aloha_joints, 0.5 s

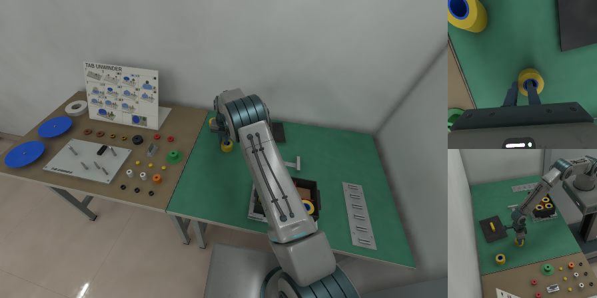R joints -30 64 -11 65 13 52 21, 657 275 843, 0 1 -100, -6 -100 -1, 19. Torso joints 563. Base. Camera 0 163 1571, 64 11 -76, 17 -99 0
[-0.528, 1.110, -0.191, 1.130, 0.224, 0.915, 0.367, 0.17, 0.563, 0.000, 0.000, 0.000]

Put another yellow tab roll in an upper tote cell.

[-0.530, 1.042, -0.196, 1.156, 0.214, 0.960, 0.369, 0.16, 0.563, 0.000, 0.000, 0.000]
